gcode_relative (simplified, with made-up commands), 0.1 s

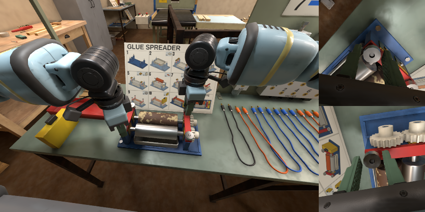R 514 -69 109, 1 -1 -100, -100 -9 -1, 35. L 403 151 109, 0 1 -100, 85 53 0, 35. Base. Head 6 46. Camera 206 8 429, 69 7 -72, 10 -100 0

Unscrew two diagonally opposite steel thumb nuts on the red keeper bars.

T1 G91 G1 X0.0 Y0.0 Z0.0 A0.0 B0.0 C0.0 S0.2
T2 G91 G1 X0.0 Y0.0 Z0.0 A0.0 B0.0 C0.0 S0.0
